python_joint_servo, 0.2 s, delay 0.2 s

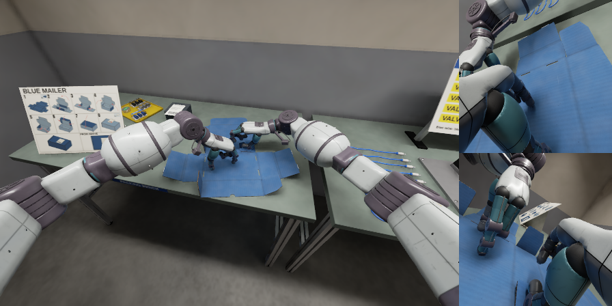R joints 80 31 -60 64 128 -59 -82, 830 -43 31, 6 54 -84, 8 84 54, 18, tips 24 31 133, 25 85 135, 8 54 93. L joints 80 38 -65 99 74 -60 -17, 710 26 23, 2 1 -100, -36 93 0, 52, tips 21 -9 154, 21 -107 155, 8 -54 93. Torso joints 470. Base. Camera 197 0 584, 72 0 -70, 0 -100 0
right.servo_j([1.395, 0.535, -1.046, 1.117, 2.231, -1.024, -1.423])
right.gripper.move(0.018)
right.move_thumb(0.024, 0.031, 0.133)
right.move_index(0.025, 0.085, 0.135)
right.move_middle(0.008, 0.054, 0.093)
left.servo_j([1.397, 0.655, -1.139, 1.720, 1.285, -1.052, -0.299])
left.gripper.move(0.052)
left.move_thumb(0.021, -0.009, 0.154)
left.move_index(0.021, -0.107, 0.155)
left.move_middle(0.008, -0.054, 0.093)
torso.move(0.470)
base.move(0.000, 0.000, 0.000)

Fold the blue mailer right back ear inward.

right.servo_j([1.444, 0.561, -1.065, 1.161, 2.237, -1.027, -1.362])
right.move_index(0.025, 0.086, 0.135)
left.servo_j([1.395, 0.645, -1.151, 1.705, 1.278, -1.058, -0.307])
left.gripper.move(0.057)
left.move_thumb(0.020, -0.006, 0.153)
left.move_index(0.022, -0.114, 0.155)
torso.move(0.468)
base.move(0.000, 0.000, 0.001)
